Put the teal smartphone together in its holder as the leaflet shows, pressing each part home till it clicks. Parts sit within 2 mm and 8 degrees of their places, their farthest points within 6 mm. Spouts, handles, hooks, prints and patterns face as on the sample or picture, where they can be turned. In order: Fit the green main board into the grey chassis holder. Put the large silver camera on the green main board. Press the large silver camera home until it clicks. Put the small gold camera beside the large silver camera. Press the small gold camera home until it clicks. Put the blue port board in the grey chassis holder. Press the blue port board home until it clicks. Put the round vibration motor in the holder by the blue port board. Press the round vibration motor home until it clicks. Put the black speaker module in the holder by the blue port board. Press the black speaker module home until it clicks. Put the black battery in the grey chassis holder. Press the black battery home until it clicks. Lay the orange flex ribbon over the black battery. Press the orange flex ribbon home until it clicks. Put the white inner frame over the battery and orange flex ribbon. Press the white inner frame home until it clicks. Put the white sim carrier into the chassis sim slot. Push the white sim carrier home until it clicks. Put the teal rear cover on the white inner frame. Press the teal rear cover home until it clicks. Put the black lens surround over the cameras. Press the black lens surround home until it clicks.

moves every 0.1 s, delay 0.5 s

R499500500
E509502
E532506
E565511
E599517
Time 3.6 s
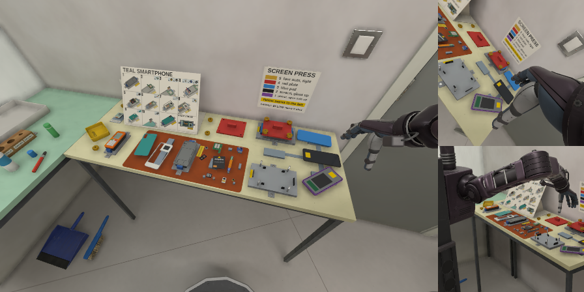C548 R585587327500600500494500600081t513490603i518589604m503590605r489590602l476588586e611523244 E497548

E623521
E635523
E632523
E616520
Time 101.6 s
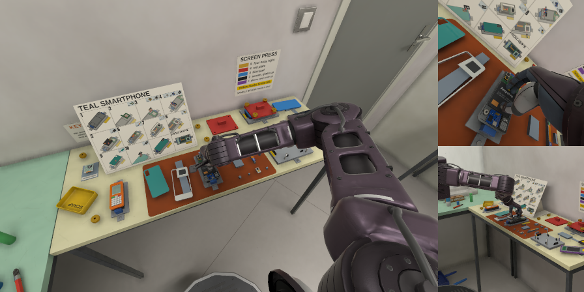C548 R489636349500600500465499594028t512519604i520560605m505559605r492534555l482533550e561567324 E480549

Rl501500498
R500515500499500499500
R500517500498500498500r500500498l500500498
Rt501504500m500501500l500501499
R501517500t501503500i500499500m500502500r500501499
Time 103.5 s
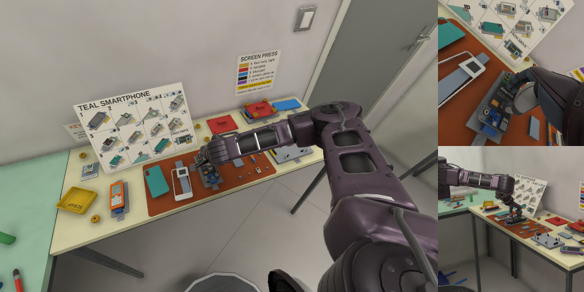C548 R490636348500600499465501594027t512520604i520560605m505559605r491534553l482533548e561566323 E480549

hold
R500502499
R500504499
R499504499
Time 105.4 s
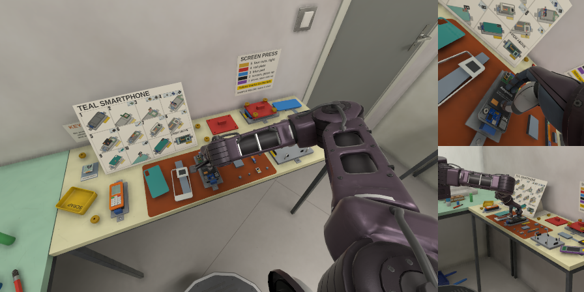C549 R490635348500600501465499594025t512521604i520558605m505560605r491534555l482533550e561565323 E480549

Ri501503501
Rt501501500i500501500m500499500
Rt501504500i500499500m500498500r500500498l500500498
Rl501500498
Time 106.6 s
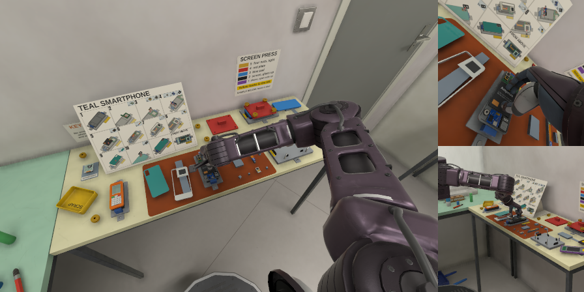C548 R489636349500600501467499594024t511521603i520558605m505557605r492534553l483533548e560566324 E480549

Rt502503500
Ri500499500
R501511500
R501508500t502501500i500500501m500502500r500500501l500500501
R500503499t501498501i500502501m500504501r500499502l500499503
R500497499t501496501i500503501m500505501r500499505l500500503
R500492499i500504500
R500488500500500500500i500503500m500502500l500500501
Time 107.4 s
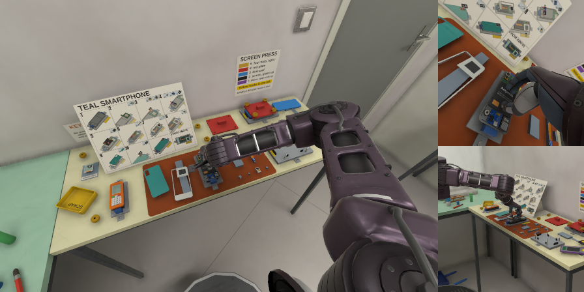C548 R489636349500600501467499594024t511521603i520558605m505557605r492535550l482534545e560566324 E480549

R500488499i500501500l500500501
R499493499r500500501
R499497499
Rl501500501
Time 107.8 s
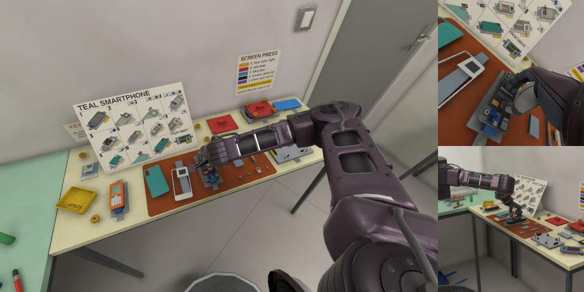C549 R490635348500600500467500594029t512519604i520560606m505561605r492534553l482533548e561565323 E480549

hold
R499501499
R499504499
R498508499
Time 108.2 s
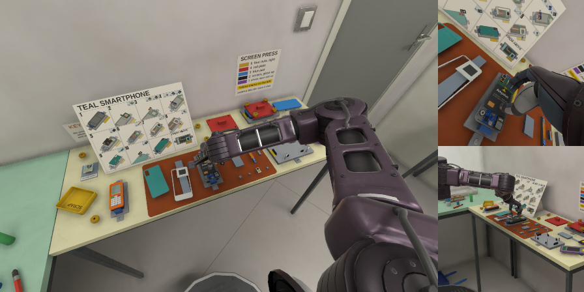C549 R490631348500600500467500594032t512517604i520562605m505562605r492533555l482533549e561563323 E480549

R498511499
R499512499
R499509499
R500507499
R501507499
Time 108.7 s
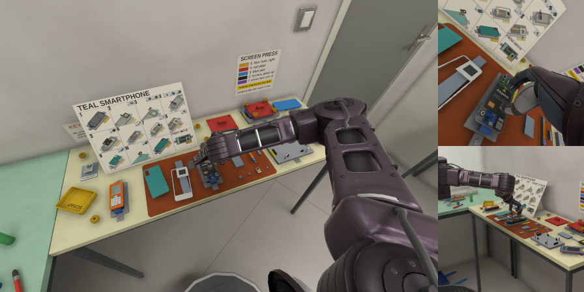C549 R490632348500600500467500594032t512517604i520562605m505562605r492533556l482533550e561564323 E480549

R502507500
R503507500
R504507501
Re499500500
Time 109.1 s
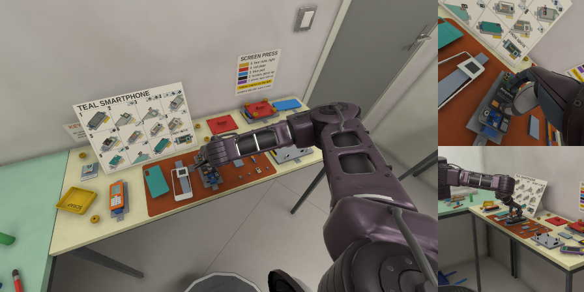C548 R489635348500600500467500594032t512517604i520561605m505562605r492533556l482533550e560566323 E480549

R503507500
hold
hold
hold
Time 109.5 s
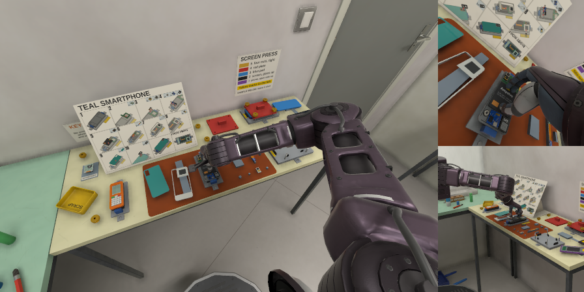C548 R490636349500600500467500594032t513517604i520562605m505562605r492533556l482533550e561566324 E480549

R503507500t498500501
R505507501t497501501
R506508502
R507508502
R507509502t493500500
R507509502t491500500
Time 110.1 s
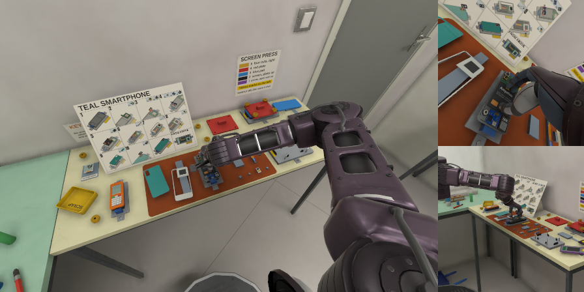C548 R490636349499600500467500594032t514517604i520562605m505562605r492533556l482533550e561566324 E480549

Rt489499500
Rt488500499
Rt488500499
hold
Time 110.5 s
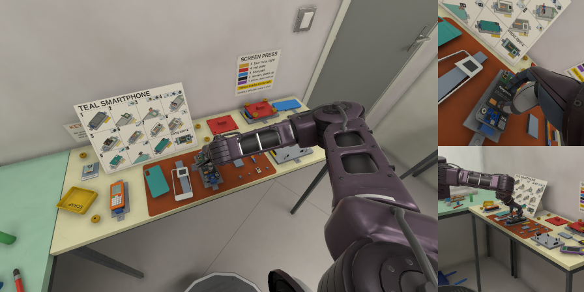C548 R491636350499600500467500594032t518518605i520562605m505562605r492533556l482533550e562566324 E480549

Rt491500499
hold
hold
R502504500500499499500t496501500
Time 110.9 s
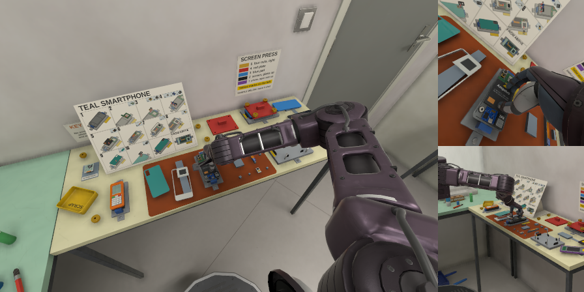C548 R492636350499600500467500594032t516517605i520562605m505562605r492533556l482533550e563565323 E480549

R500500499500497499500t498501500
R498494499500493499500
R495489497500489499500t503500500
R495488497500489500500t505500501
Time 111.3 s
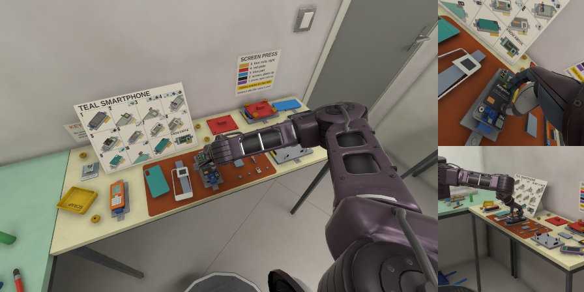C548 R492636350499600500467500594032t509516604i520561605m505561605r492533556l482533550e563566323 E480549

R496491497500491500500t506500501
R497495498500495500500
Rt502500500
hold
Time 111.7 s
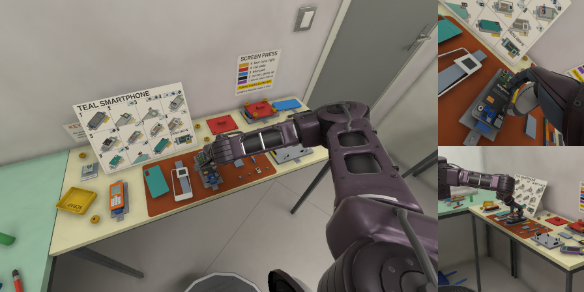C549 R492635349500600500462500593032t506517604i520562605m505562605r492533556l482533550e563564322 E480549

hold
hold
R500500499t500497501i499504501m500497498
Rt500489501i498513501m499486489
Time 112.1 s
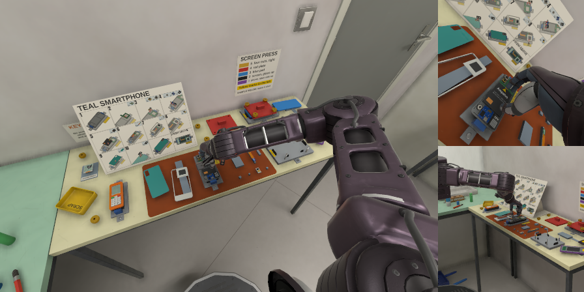C549 R490631348500600500451500587032t512517605i520562605m505562605r492533556l482533550e565562322 E480549

Rt500480500i496522500m499476472
Rt500477498i495523498m500479465
Rt501482498i495515497m501489469
Rm501497486
Rt500496499m501499494
Rm500500497
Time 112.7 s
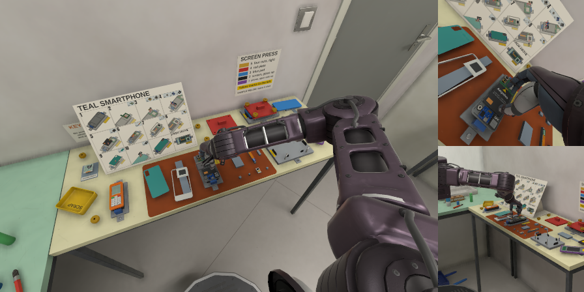C549 R490631348500600500451500587037t512511606i519570607m505553599r492533556l482533550e565562322 E480549

R499500499500499500500t499504501i499495501
R499500499500496500500t500509499i499489496
R499500499500492500500t500512496i500488494
R499500500500485500500t500513489i500490489e504493499
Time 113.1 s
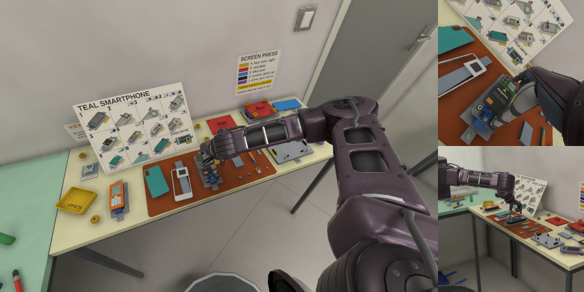C549 R490631348500600500451500587060t513490603i513588604m505536565r492533556l482533550e565562322 E480549

R499500500500478500500t500511488i500494490
R499501499500471500500t500505498i500497499m500500499r500500499
R499501498500468500500t500500499i500497496m500499500r500501500
R499500498500470500500t500501499i500499500m500499500
R498500499500473500500t500504497i500496498m500500499r500500499l500500499
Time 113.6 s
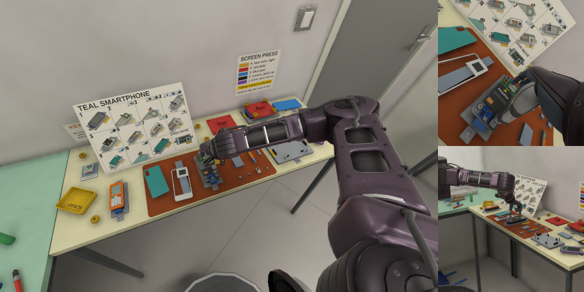C549 R490631348500600500446500584046t513498603i512577603m505537562r492533556l482533550e565561322 E480549

R499500500500475500500t500501497i500500498m500501500r500499500l500499500
R499499501501477500500t500499501i500499499e501507500
R498499500501478500500t500497500i500501498m500500501r500500501l500500501
R501501498500476500500t500500499i500501500
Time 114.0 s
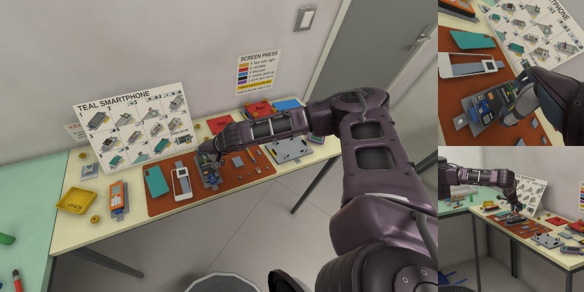C549 R490632348500600500418500557034t513508596i513571596m505537562r492534555l482533550e566556322 E480549

R498500498500471500500t500504498i500497499m500500499r500501499l500501499
R497502497500469500500t500501498i500500499m500499500r500501500l501500500
R498504498500470500500t500501500i500499500m500500499l500499500
R499507499500477500500t500499499i500502500m500500501l500500501
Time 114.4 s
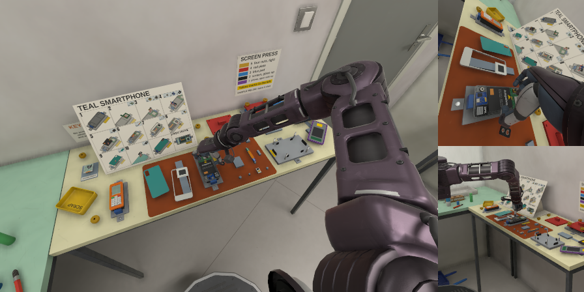C549 R489632349500600501403500524031t513509593i513569593m505537562r492533555l482533550e562549324 E480549

R499511499500488500500i500501500
R499511498500496500500r500499500
R500507499
hold
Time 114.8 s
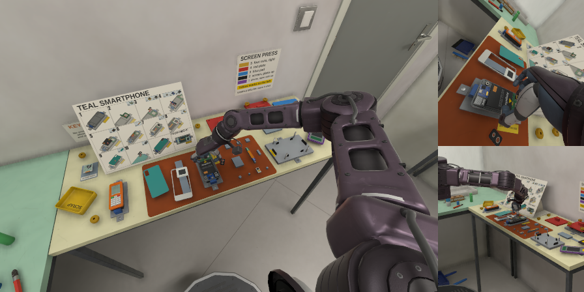C549 R489632348500600500401500485029t513510592i513568592m505537562r492534555l482533550e563561323 E480549

R499499499501500500500
hold
hold
hold
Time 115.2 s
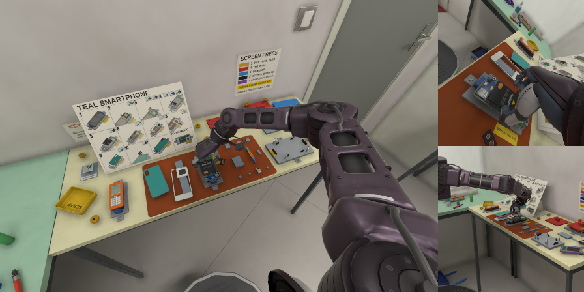C549 R489637348500600499407500464031t513510591i513569592m505537563r492534556l482533550e558567323 E480549

R499501499500499500500t500497503i500503503
R499503498500498500500
R499505497500498500500
R499505498
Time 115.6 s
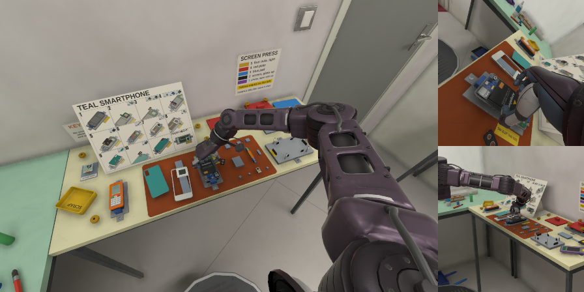C549 R489637348500600500407500464031t513510591i513569592m505537563r492533556l482533551e558567324 E480549

hold
R500501499t501500500
hold
Rt500499500
hold
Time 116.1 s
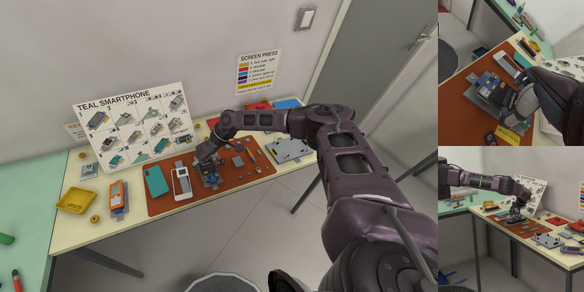C549 R489638348500600500407500462035t513507594i513572594m505537563r492533556l482533551e558568323 E480549

hold
R501500500
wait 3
Rt501510497i501489497
Rt500503499i500497500m500500499l500500499
R500499499t500505499i500496500m500500497r500500498l500500498
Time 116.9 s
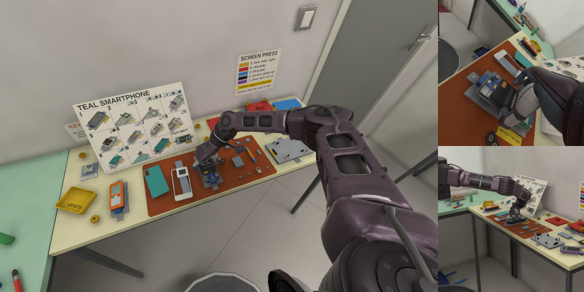C549 R489639348500600500408500462034t513507593i513572595m505537563r492533556l482533551e558568324 E480549

Ri500499500
R499500499t500503499m500500497r500500497l501500498
Rm500500497l501500498
Rr500500498
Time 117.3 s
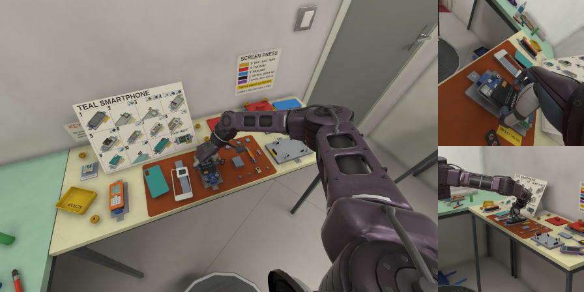C549 R489639348500600500407500462028t513511592i513567593m505537563r492533556l482533550e558568323 E480549

Rt500504498i500497497m500500497r500500498l500500498
Rr500500498l500500498
Rm500500497r500500498
Rt500507499i500496499r500501498l500500498
Rt500506499m500501498
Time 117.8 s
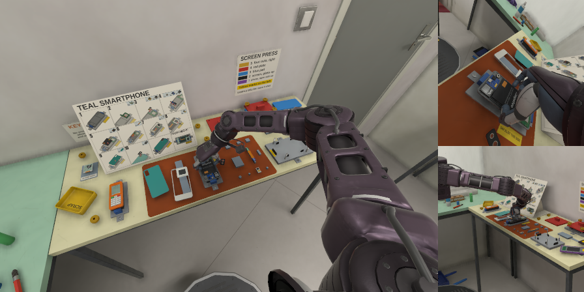C549 R489639348500600500407500462028t513511592i513567593m505537559r492533553l483533548e558568323 E480549

Rl500501499
R499499499500501500500r499501499
R500499499500502500500
R500499499500502500500
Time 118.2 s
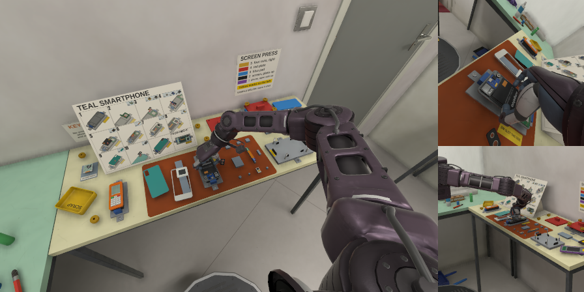C549 R489639348500600500407500462027t513512591i513567591m505537555r492533550l482533546e558568323 E480549

hold
hold
hold
hold
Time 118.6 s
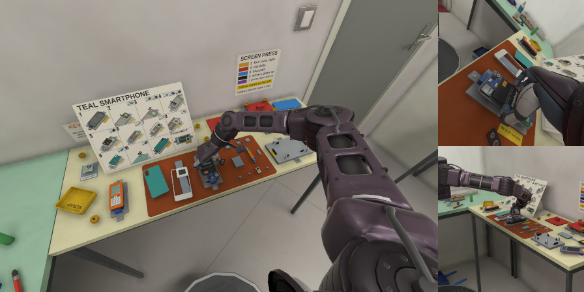C549 R489639348500600500407500463027t513512591i513566591m505538554r492535549l482534544e558568323 E480549

hold
R499499499500501500500
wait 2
Rt500505499i500496500
Rt500502500i500499500
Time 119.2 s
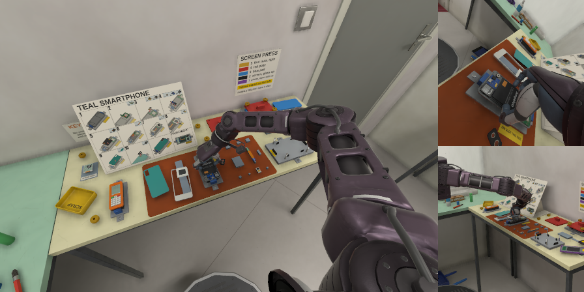C549 R490639348500600500407500464027t513512591i513567591m505538554r491535549l482534544e558568323 E480549

Rt499499500i500501500
Rt499497500i500503499
R499497499
R500495499501500499500t501498500i500502500m500499502r500500502l500500501
R500494499t501499500m500500505r500498503l500500502
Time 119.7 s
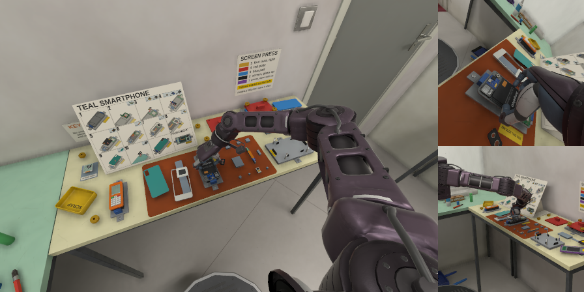C549 R490639348500600500406500465027t513512591i513567592m505538554r491535549l482534544e559568323 E480549

R499496499500500500500m500499506r500499505l500499503
R498497500m500500505l500500503
Rm500500504r500501503l500500501
Rr500500502l500500501
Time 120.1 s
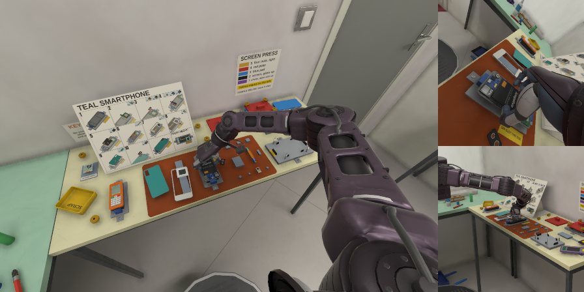C549 R489638348500600500406500465030t512510591i513569591m505538554r491535549l482534544e559568323 E480549

Rm500500502l500500501
Rt500503499i500495500r500500501l501499502
Rt501510499l501499502
Ri501495500
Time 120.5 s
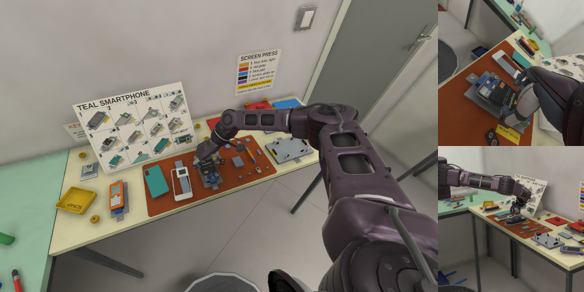C549 R489637348500600500406500465031t513509591i513569591m505537560r491533553l482534547e559567323 E480549

Rt501504500i501495500
Ri501495500
Rt500499500i500496500
hold
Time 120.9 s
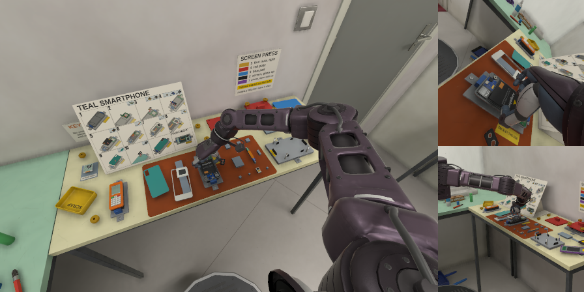C549 R489637348500600500406500465027t513512591i513566592m505537562r491534555l482533549e559567323 E480549

Rt500501500
Rt500502499i501497499m500500499r500500499
Rt500502500i500499500m500499500r500500501
Ri500501500m500499500r500500501
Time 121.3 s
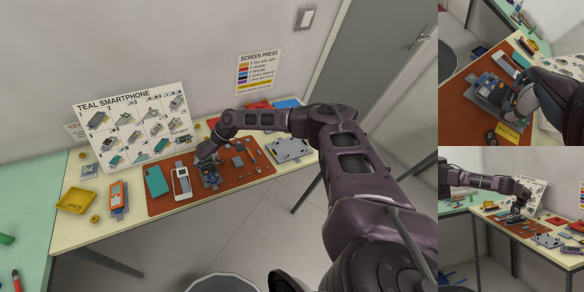C549 R489637348500600500406500465020t514517591i514561592m505537562r492534555l482533550e559567323 E480549

Rm500500501r500500501
Ri500501500
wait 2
R500502499t500502500i500498500m500500499r500500499e498498501
R501506499t500504499i500496499m500500497r500500498l500500498
R500508499t500501500i500499500m500500499r500500499l501500500
R500510499t500504499i500497499m500500498r500500498l500500499
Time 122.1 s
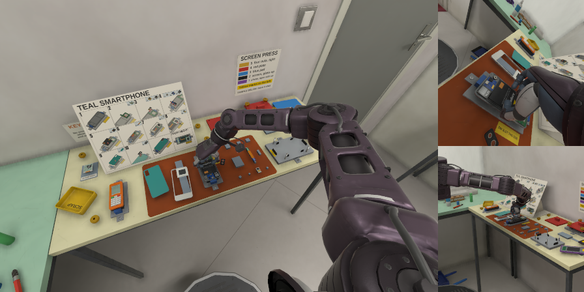C549 R489637348500600500406500465017t514519590i514560591m505536563r492534556l482533550e559567323 E480549

R500510499t500499500i500501501m500500501r500500501l500500501
R500513499i500500501
R500512499t500502501i500498501m500500499r500500499l500500499
Rt500503501i500497501m500500497r500500497l501500498
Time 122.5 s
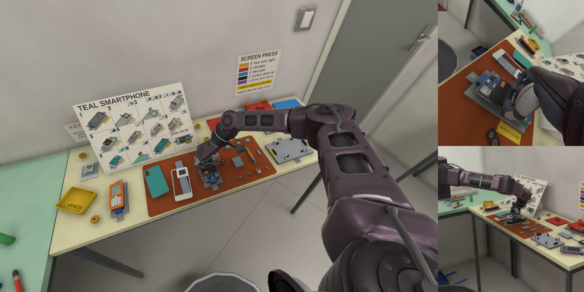C549 R490639348500600500406500465013t514521590i514557591m505537561r492534555l482533549e558567324 E480549

R500512499
Rm500500497r500500498l501500498
R501511499m500500497r500500498l500500498
R501508499
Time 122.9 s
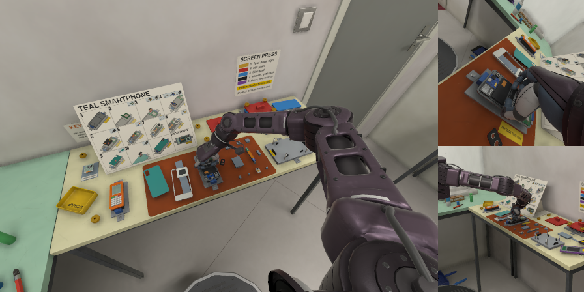C548 R489640349499600500406500465013t514521588i515557589m505537562r492534555l482533550e557569324 E480549

R501503499m500500498r500500498l500500498
R501497499i500499502r500501498l500501499
R501491499t501499501i500500501r500501499
R500487499i500501501m500500501r500501500l500501501
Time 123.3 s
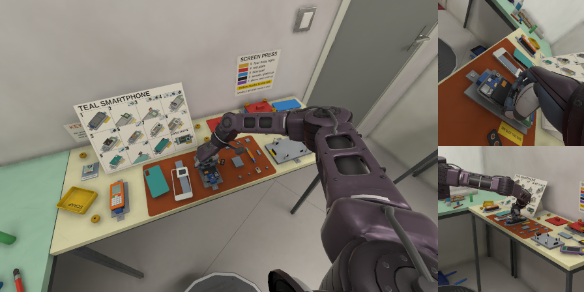C548 R489640349499600500406500465010t514524588i515556589m505537557r492533552l483533547e557569324 E480549

R499488499t500497501i499503501m500500505r500500504l500499503
R499493499l500499503
Rm500500505
Ri500501500m500500503r500500502l500500501
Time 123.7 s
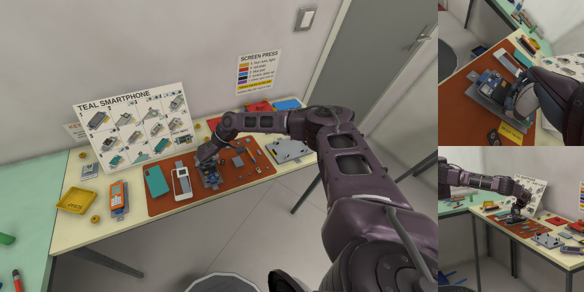C549 R490639348500600500406500465009t514524589i515555590m505537556r492534550l482533545e558568323 E480549

Rr500500502l500500501
Rl500500501
Rl501500501
Rl501500501
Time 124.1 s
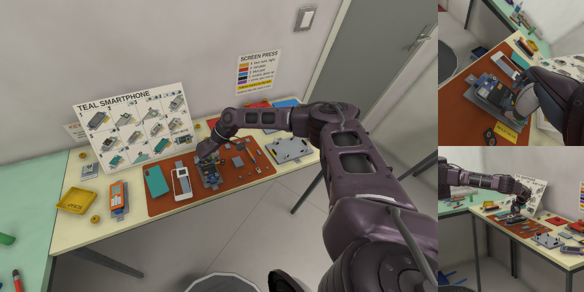C549 R489635348500600500406500465013t514521590i514557592m505536560r492534553l482533548e559566323 E480549

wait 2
R505499502t500501500i500499500
R511499505t500504499i500497499m500500499r500500499l500500499
R522499510t500503500i500497500m500500501r499500500l500500501
R532499514t500502499i500498499m500500499l499500500
R540498518t500499501i500501501m500500501l500500501
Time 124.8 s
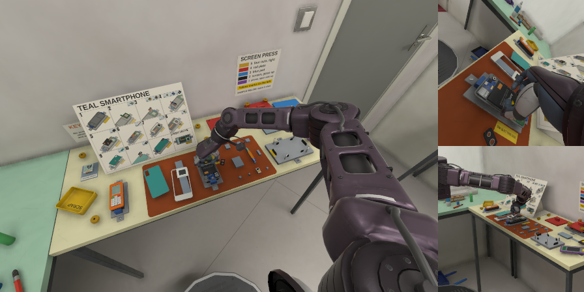C549 R489635348500600500406500465013t514521590i514558591m505536562r492534555l482533550e559566323 E480549

R544498520500499500500t500501500i500498500m500500499r500500499l500500499e513500495
R546498522t500499501i500501501m500500501r501500500l501500500e510499496
R545498522t500502499i500497499m500500499r501500499e506501497
R541499520t500499500i500500501m500500501r500500501e502502498
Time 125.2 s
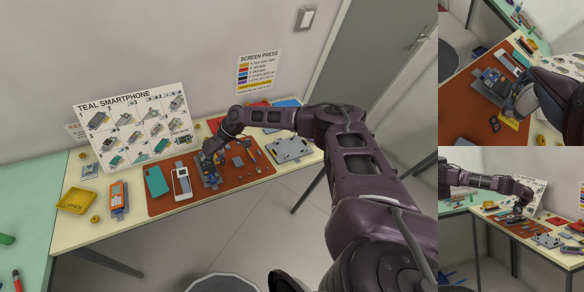C549 R496635352500600500406500465009t514524590i514555591m505536562r492534555l482533550e562567322 E480549

R536499517i500499500
R526499512t500499500i500501500
R516499507
R507499503
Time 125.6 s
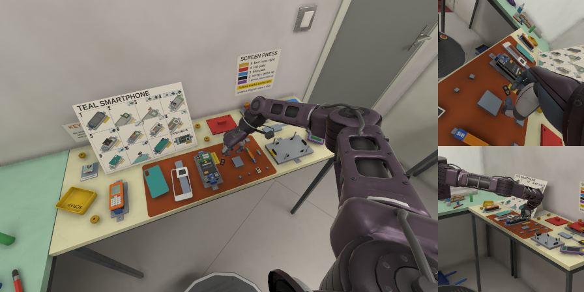C549 R515634361500600500407500464009t514524590i515555592m505536562r492534555l482533550e567567320 E480549

R502499500
hold
hold
hold
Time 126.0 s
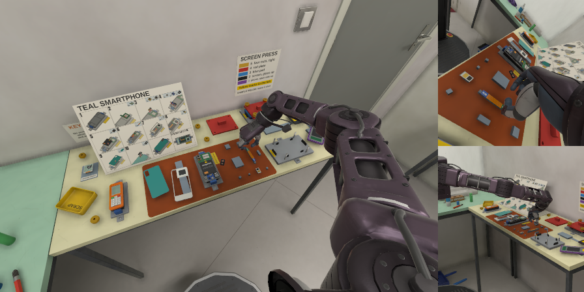C549 R529635368499600500407499464009t514524590i515555591m505536563r491534556l482533550e567568320 E480549

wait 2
R500505497
R501511495
R501517495
R501519495
R500516496
R500511498
